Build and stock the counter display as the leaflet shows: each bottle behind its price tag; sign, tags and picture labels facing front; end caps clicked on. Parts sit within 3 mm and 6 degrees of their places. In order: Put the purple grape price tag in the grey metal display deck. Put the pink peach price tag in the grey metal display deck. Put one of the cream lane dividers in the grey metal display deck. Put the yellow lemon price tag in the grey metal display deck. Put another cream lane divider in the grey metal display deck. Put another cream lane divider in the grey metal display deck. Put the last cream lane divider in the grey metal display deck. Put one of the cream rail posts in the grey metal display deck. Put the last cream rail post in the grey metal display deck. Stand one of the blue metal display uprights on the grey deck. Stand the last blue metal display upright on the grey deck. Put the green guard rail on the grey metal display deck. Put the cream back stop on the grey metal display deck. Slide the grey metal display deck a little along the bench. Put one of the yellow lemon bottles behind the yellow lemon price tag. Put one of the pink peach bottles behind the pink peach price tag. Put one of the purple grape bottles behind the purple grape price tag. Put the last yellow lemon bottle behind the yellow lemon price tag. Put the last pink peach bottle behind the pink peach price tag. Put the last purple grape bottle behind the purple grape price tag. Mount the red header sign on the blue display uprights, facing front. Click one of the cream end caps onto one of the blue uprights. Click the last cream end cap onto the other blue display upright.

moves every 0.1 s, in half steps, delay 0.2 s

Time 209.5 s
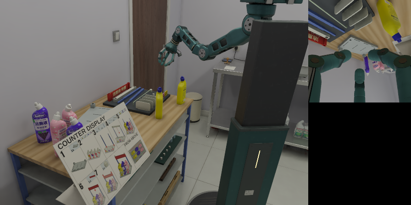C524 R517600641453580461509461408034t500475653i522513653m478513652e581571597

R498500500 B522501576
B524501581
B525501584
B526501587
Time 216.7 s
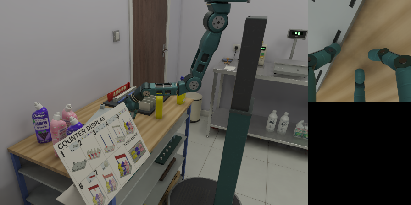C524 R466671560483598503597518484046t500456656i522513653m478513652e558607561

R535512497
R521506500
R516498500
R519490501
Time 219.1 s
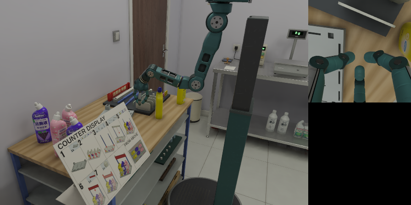C524 R481652590493600504584508446019t500482652i515509652m484509653e564608565

R543488593500538496500
R545492589500540496500
R548494590500540496500
R548494590498540496500
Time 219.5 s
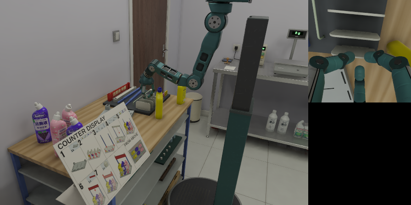C524 R491649612498600504563505422020t500482652i516509652m484509653e562607570

R549498592496540497500
R552504593497538499500
R553508594497538499500
R551522586497536499500
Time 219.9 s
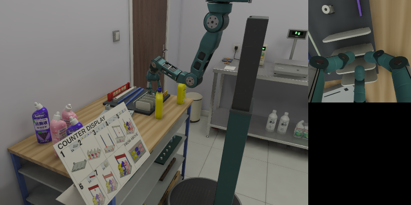C524 R501649631501600502538502407020t500482652i516509652m484509653e561606575

R541538573497532499500
R529548550498522501500
R516548526500512500500
R506538506
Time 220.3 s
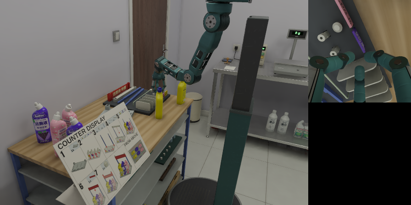C524 R510653646501600499517499401020t500482652i516509652m484509653e559604583

R500518500
hold
R500500500
hold
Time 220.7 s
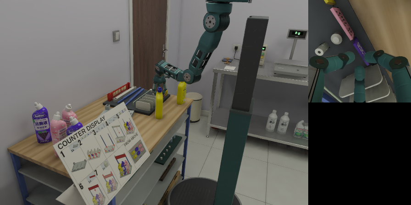C524 R512661649501600499511499401020t500482652i516509652m484509653e559604584

R500510500
R500524500501502502500
R502534499
R502534499
R502524499501500502500
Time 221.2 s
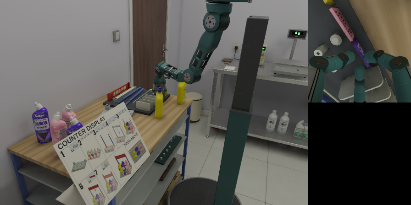C524 R512663649501600500511499401020t500482652i516509652m484509653e559604584

hold
hold
R500500500
Rt500505500i496498500m505497500
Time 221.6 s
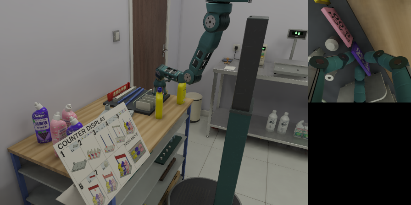C524 R513668649500600500511500401020t500482652i516509652m484509653e560604584

hold
Rt500505500
Rt500505500i496498500m505497499
Rt500505500i496498500m505497500
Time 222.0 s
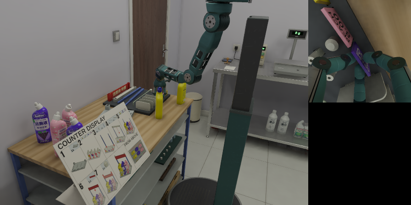C524 R512668649500600500511500401012t500486652i513508652m488507653e560604584

Rt500505500i498499500m505497500
Rt500505500i501500500m500500499
Rt500506499
Rt500505497i492495496m508496496
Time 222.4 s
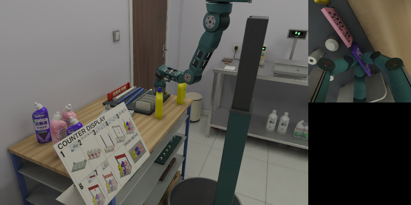C524 R513668649500600500511500401006t500490653i512507653m491505653e560604584

Rt500511493i481489489m518490490
Rt500517488i472484481m526485482
Rt500519487i472484479m526485480
Ri473484480
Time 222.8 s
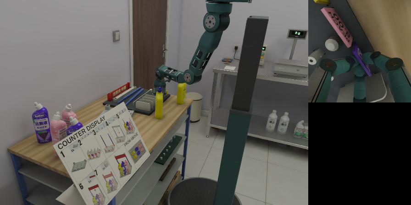C524 R512668649500600500511500401002t500493652i511507653m494504652e560604584

hold
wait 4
R500498500
hold
hold
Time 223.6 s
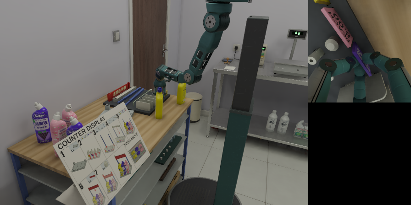C524 R513668649500600500511500401000t500494651i511506652m494503651e560604584

hold
R500490500
R500470500
R498446496
R497424490497500499500
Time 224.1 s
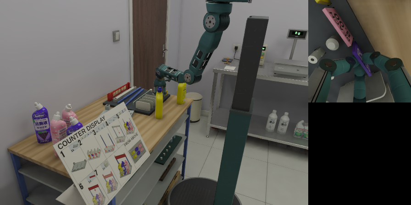C524 R513666649500600500511500401000t500494651i511506652m494503651e560604584

R495416478494500497500
R489420467491500496500
R475434450491500496500
R460452433491500496500
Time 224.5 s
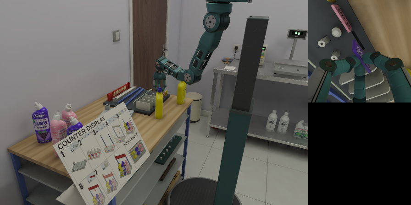C524 R512651646501600498511498401000t500494651i511506652m495503651e560604584

R447472417491498496500
R441488411493498495500
R438498409495498496500
R438504409497496499500
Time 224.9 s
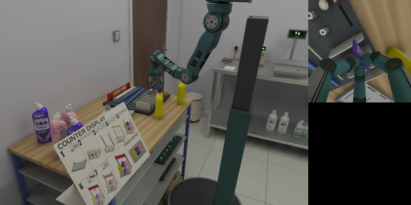C524 R503642632503600492511492401000t500494651i511506652m495503651e555603582

R439508410498494501500
R439512410500492500500
R439514410502492499500
R439518408503492501500
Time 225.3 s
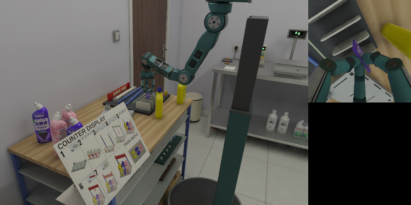C524 R492643615505599491513491401000t500494651i511506652m495503651e549602577

R442518409501490502500
R446520407501488502500
R446518407504488503500
R446520404505488504500
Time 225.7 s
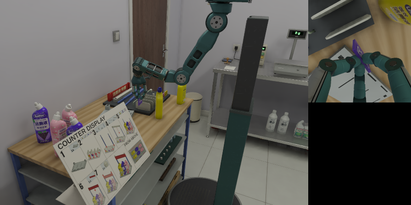C524 R478647594505600493521492402000t500494651i511506652m495503651e543601570

R449522405505488504500
R451524404504488507500
R456526413504490507500
R464532428503492505500
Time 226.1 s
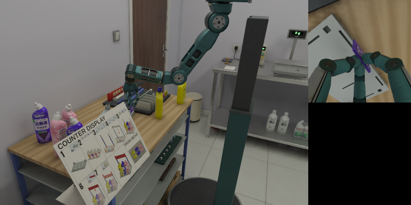C524 R467651575504600498529497404000t500494651i511506652m495503651e537598562

R475536452502494504500
R488538477
R497530495
R501516502
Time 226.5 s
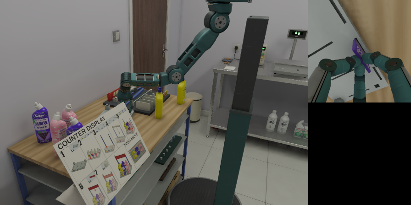C524 R460657562501600500534500406000t500494651i511506652m495503651e531594555

hold
hold
hold
R501502502497500499500
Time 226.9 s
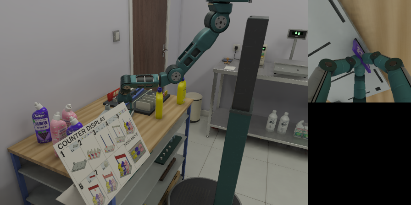C524 R460661562500600500535500406000t500494651i511506652m495503651e530593555

R503498505493500495500m524486481
R502496508490500494500
hold
R501500502
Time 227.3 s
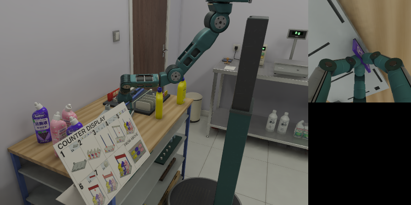C524 R460661562502600497535496406000t500494651i511506652m495503651e530593555

R500502500
R500504500
R500502500
R503502501
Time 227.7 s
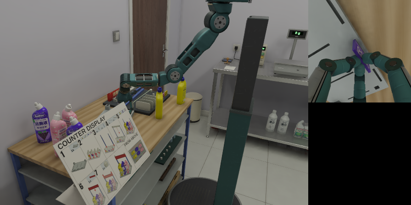C524 R460661562503600495534494406000t500494651i511506652m495503651e530593556

R502502504
R502504504
R500506500504500498500
R499510498508500498500
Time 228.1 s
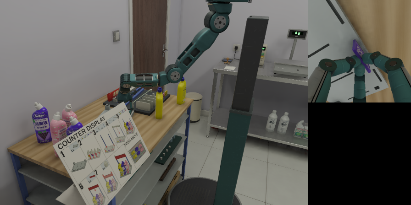C524 R460661562502600495535494406000t500494651i511506652m495503651e530593556

R498510496508500498500
R500510496506500499500
R501510497
R500510500
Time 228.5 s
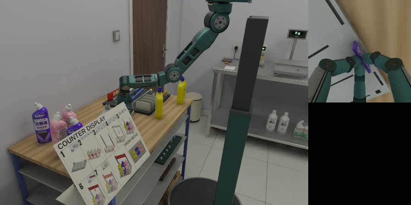C524 R460663562504600499534498406000t500494651i511506652m495503651e528592555

R501508502
R501508502
hold
hold
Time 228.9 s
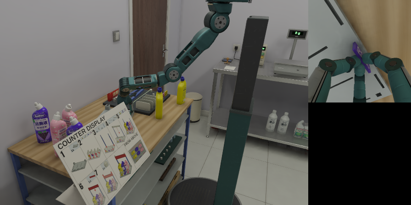C524 R460665562504600500535499406000t500494651i511506652m495503651e527591555

hold
Rt500513492i478487485m519489486
Rt500500497i491495494m505497495
Rt500490501i503502499m492505500
Rt500488502i505503500m489506502
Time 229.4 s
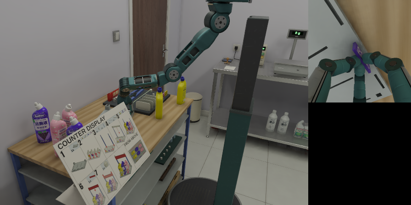C524 R460665562504600500535499406000t500494651i511506652m495503651e527591555

R500502500i506503500m488507502
Rm491505502
Ri502501500m497502500
Ri500500501
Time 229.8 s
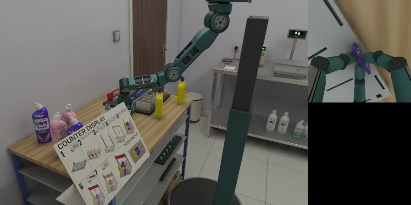C524 R460665562504600500534499406017t500483652i515509652m486508652e527591555

Rm501499500
hold
hold
R500498500
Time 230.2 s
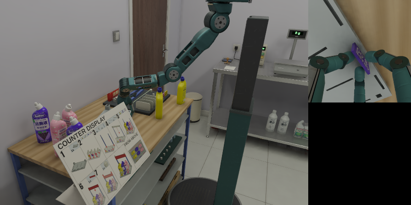C524 R460665562504600500535499406022t500481653i517510653m483510652e527591555

R500482500
R501464502
R504454512
R512456527499502498500
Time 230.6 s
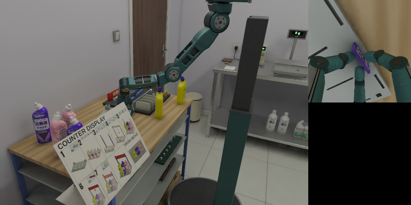C524 R460664562504600500534499406021t500481653i517510653m483510652e528591555

R522464554497504495500
R531474579495508491500
R537482596495510491500
R543486602495510491500
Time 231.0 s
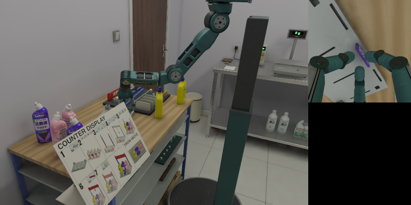C524 R462655567505600499533497406021t500481653i517510653m483510652e531594558

R546488603494508492500
R548488603494508494500
R548490603495508496500
R550492602495508496500
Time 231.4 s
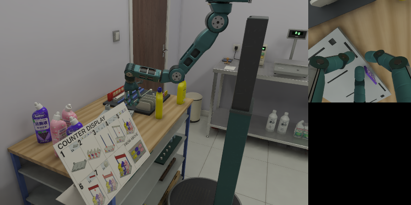C524 R471652587511599494526491404021t500481653i517510653m483510652e535597567

R551494600496508497500
R553496599497508499500
R555496598496508502500
R559498598495508503500
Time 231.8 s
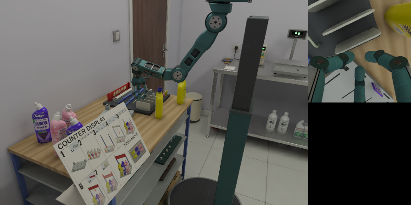C524 R482650608513599489521487403021t500481653i517510653m483510652e540598576

R561500597496508505500
R563502596497506506500
R562506594500506509500
R562510594500506509500
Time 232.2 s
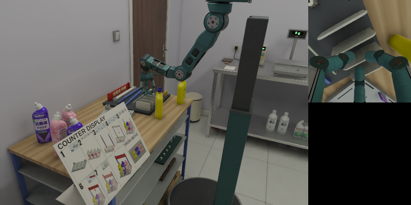C524 R494650628510598485515484403021t500481653i517510653m483510652e546599584

R565514592499506512500
R565516592500504513500
R562522582500504513500
R557528576502504512500
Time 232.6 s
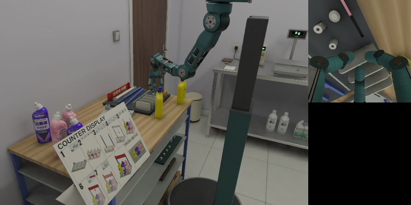C524 R507652647502599483512483402021t500481653i517510653m483510652e553599592

R543534554503504510500
R523534531
R508524511
R502510504
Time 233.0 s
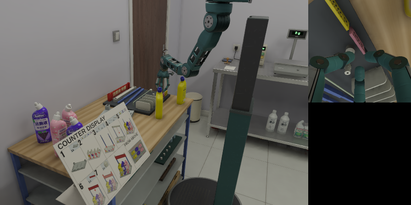C524 R518657663493598484511485402021t500481653i517510653m483510652e558598598

hold
hold
R499516498
R499532498
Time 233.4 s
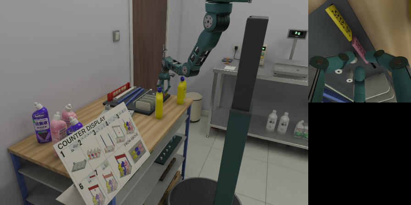C524 R519661664493599484511485402021t500481653i517510653m483510652e559598599

R499538498498500501500
R500530500
R500518500
hold
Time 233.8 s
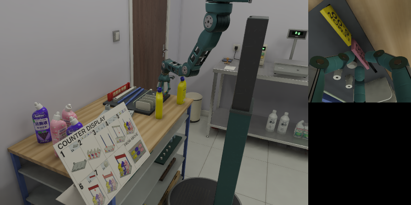C524 R519666664493598484511485402021t500481653i517510653m483510652e559598599

hold
Rt500504499i497498499m502499500
Rt500506499i495497499m504498500
Rt500506500i495497500
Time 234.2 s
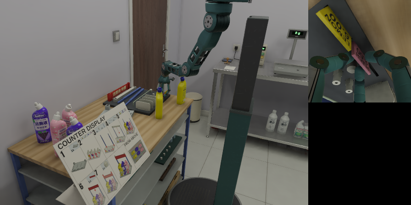C524 R519668664492598484511485402021t500481653i517510653m483510652e558598600

Rt500504500i496498500m504498500
Rt500504500i496498500m504498500
Rt500505500i495497500m504498500
Rt500499500i499500500m505497500
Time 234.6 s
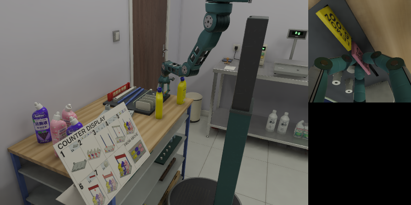C524 R519668664492598484511485402011t500487653i512507653m487508652e558598600

Rt500499500m505497500
Rm506497499
Rm506496499
Rt500508496i488493493m511494493
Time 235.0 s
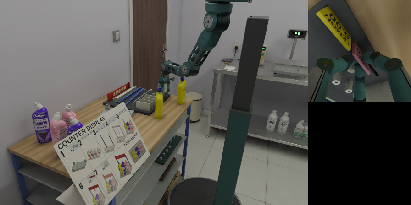C524 R519668664492598484511485402008t500488653i512507654m490506653e558598600

Rt500516492i478487486m519489486
Rt500521487i471483479m525486478
Rt500518489m524486480
hold
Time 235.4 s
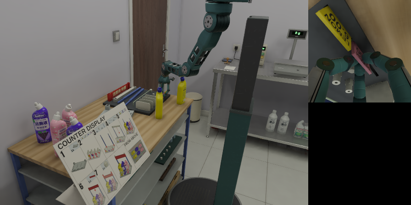C524 R519668664492598484511485402002t500492651i511507653m494503652e558598600

hold
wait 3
R500498500
hold
hold
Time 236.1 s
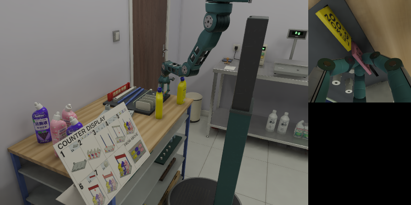C524 R519668664492598484511485402001t500493650i511506652m495503652e558598600

R500496500
R500480500
R499462498500498500500
R489446488
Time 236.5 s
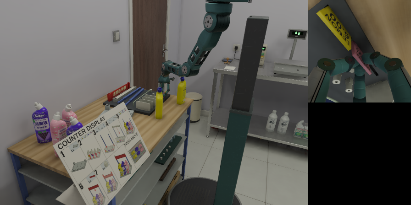C524 R519667664492598484511485402001t500493650i511506653m495503652e559598600

R478438471500496500500
R462436450499494498500
R450442436495494496500
R441448427495492496500
